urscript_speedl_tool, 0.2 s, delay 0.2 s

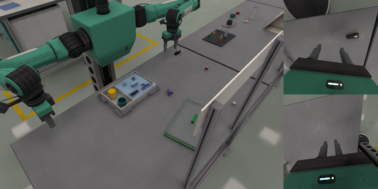R -360 565 422, 0 100 0, -70 0 71, 23. L 165 657 1057, 0 100 0, 89 1 45, 65. Base. Camera 749, -2 71 70, 100 3 0

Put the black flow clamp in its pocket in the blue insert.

speedl(in_tool([0.000, 0.000, 0.000, 0.00, 0.00, 0.00]), a=5) # right
rq_move(201) # right
speedl(in_tool([0.043, 0.167, 0.038, -0.04, -0.01, -0.60]), a=5) # left
rq_move(105) # left
set_base([0.000, 0.000, 0.00])
